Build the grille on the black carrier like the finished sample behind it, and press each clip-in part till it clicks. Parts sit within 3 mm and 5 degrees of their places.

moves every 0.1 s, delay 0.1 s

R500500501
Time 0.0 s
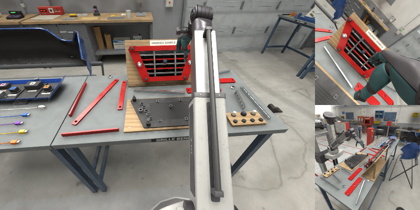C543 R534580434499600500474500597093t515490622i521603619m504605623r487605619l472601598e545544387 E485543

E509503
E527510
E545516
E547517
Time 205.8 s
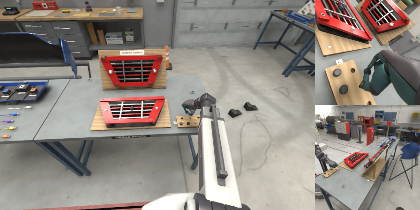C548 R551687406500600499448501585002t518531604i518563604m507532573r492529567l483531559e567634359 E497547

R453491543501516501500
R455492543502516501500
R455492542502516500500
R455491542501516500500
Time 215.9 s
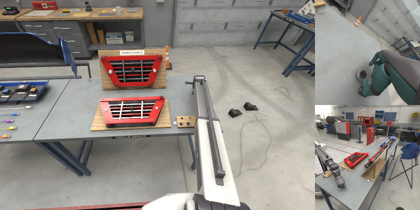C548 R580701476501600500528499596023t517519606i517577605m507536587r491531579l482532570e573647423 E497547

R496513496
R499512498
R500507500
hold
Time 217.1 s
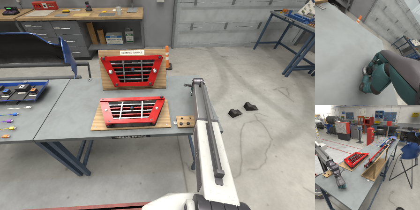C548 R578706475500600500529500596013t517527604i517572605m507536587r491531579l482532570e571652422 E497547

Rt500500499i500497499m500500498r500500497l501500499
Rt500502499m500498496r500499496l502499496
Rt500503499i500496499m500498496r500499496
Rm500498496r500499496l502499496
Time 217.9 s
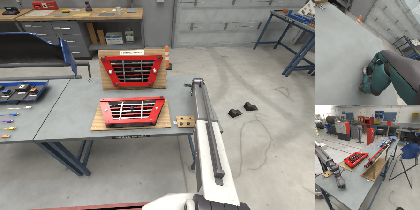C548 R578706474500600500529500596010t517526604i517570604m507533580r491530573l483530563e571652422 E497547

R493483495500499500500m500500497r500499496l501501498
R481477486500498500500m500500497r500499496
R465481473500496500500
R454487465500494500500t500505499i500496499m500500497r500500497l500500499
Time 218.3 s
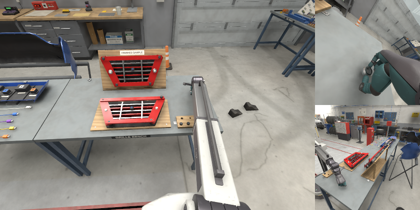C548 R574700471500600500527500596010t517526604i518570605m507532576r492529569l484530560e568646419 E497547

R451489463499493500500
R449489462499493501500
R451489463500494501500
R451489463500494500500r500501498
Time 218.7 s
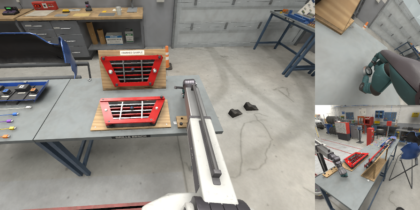C548 R553695455500600500518500598010t517526604i517570605m507532573r492529568l483530559e552641402 E497547

R451490464499493500500
R450490463499493501500
R450490462499494501500r500500497
R450490463499494501500
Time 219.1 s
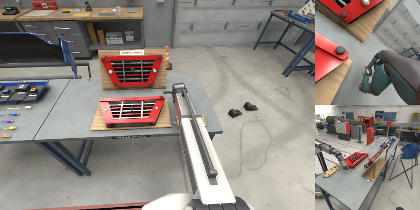C548 R532690438500600500508500600010t517526604i517570605m507532573r492529567l483530558e535637386 E497547

R452490464499493501500
R455491467500494501500
R461492471500495501500
R471499479499496500500
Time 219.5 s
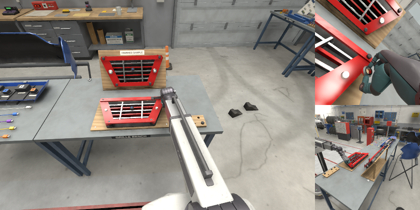C548 R510686422500600500499500600010t517526604i517570605m507532573r492529566l483530558e520633370 E497547

R484510488
R493512495499499501500
R498506499
hold
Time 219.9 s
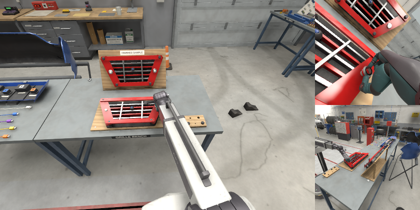C548 R502688416500600500495500600010t517526604i517570605m507532573r492529566l483530558e514635365 E497547

hold
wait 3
R502500501
hold
hold
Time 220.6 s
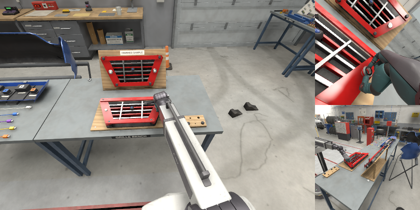C548 R502688416499600499495501600010t517526604i517570605m507532573r492529566l483530558e514635365 E497547

R501500501
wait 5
R500501501
R500503501
R500504500
R501504500
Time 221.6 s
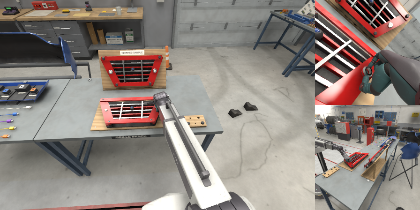C548 R502689416500600499495501600010t517526604i517570605m507532573r492529566l483530558e514636365 E497547

R501504501
R501504501
hold
hold
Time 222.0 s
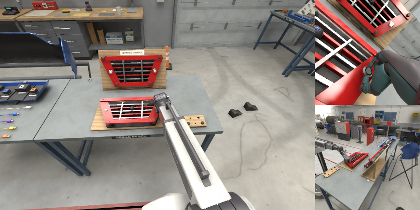C548 R502691416500600499495501600010t517526604i517570605m507532573r492529566l483530558e514637365 E497547

hold
R501501501
R501502501t501503499i500497499r500500499
R501503501t500501500i500499500
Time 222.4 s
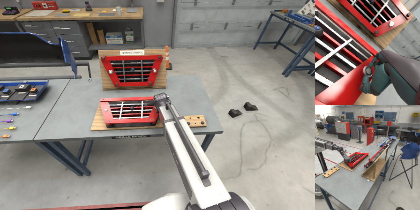C548 R502691416500600499495501600010t517526604i517569605m507532573r492529566l483530558e514637365 E497547

R501503500t500499500i500501500r499500500l500500499
R500502500r499500500l500500499
Rt500499500i500501500r500500499l500500501
Rt500499500i500501500r501500500l500500501
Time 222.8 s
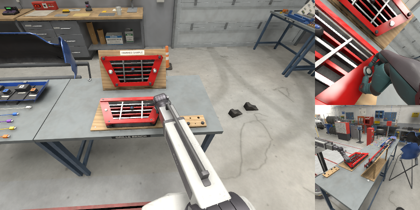C548 R502692416500600499495501600012t517525604i517571605m507532573r492529566l483530557e514638365 E497547

R501500501t499497501i499503500
Rt499497501i499504500
Ri500503500m500500501
Rt500498500
R501497501t500499500m500501503r499500502l500500502
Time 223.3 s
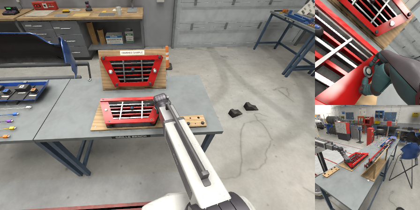C548 R502692416500600499495501600017t516522605i517575605m507532573r493529566l482530558e514638365 E497547

R501493501m500502508r499501505l501500505
R501493501501500500500m500503509r499501506l500501508
R501495501t501501499i500498500m499503510r499502509l500502511
Rt501505499i500495500
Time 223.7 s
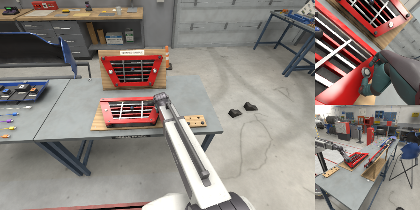C548 R502690416500600500495500600019t516521605i517575605m507534580r492530571l483530563e514637365 E497547

R501499501
Rt500504499i500495500l500501502
Ri501495500
Rt500502500
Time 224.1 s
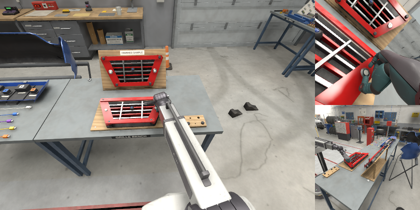C548 R502689416500600500495500600012t517525604i517570605m506536586r491531579l482532570e514636365 E497547

Rt500502500
R501503501t500501500
R501506501t501505498i501492497m500500499r500499498l501500499
R501507501t501500500i500499500m500501500r500500499l500500501
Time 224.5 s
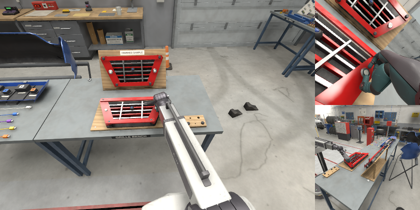C548 R502690416500600500495500600008t517528604i518566605m506536586r491531579l482532570e514636365 E497547

R501508501t501501500i500498499l500500501
R500511500t501503501i501496499m500499498r500499497l501500499
R500513500t501504501m501498496r501499496l502499497
R500515501t501504501i501494499m501498496r501499496l502499496
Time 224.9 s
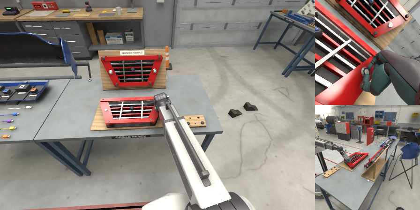C547 R502691417499600501495499600005t517530601i518564603m506536586r491531578l482532570e514638366 E497547

R500517501499500499500t501504501m500498496r500499496l502499496
R500517501i500493498m500498496r500499496l501499496
Rm500499496r500499496l501500496
Ri500495501m500499496r500499496l501500497
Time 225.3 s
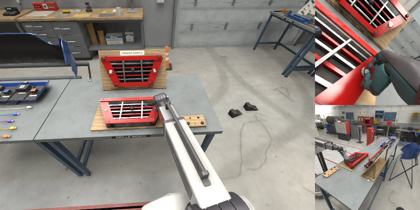C547 R501691417500600501495499600000t517534599i519563601m507533580r492530573l483530564e514638367 E497547

Rt501499504i500496502m500499496r500499496l501500497
R500513499t501497504i500497502
R501501499t501495505i500499503m500500501r499500500l500500501
R504487498499498500500t500492506i499504503m500502507r499502505l500500504
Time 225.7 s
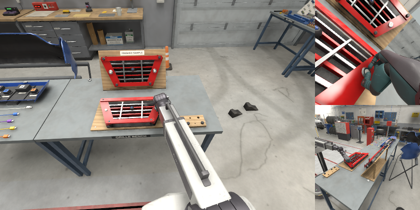C547 R501691417500600501495499600000t517535598i519563601m507532576r492529569l484530560e514638366 E497547

R519475490500493500500t500491505i499507503m500502506r500502506l499501506
R536472482500487500500t500494501r500501503l499501506
R547488478500483500500i499504501m500501503r500501503
R553506476500481500500m499502505r500501503
